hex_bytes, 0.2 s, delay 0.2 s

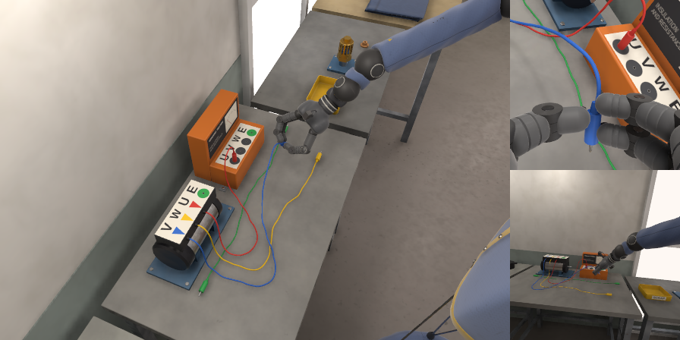R 73 971 930, -71 68 -19, -53 -33 78, 5, tips 0 -16 159, 15 10 160, -15 13 161. Camera 1099, -1 76 65, 100 2 0

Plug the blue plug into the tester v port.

8D58F8959755A5898FFFF80080D7F38007F38008007F37F3
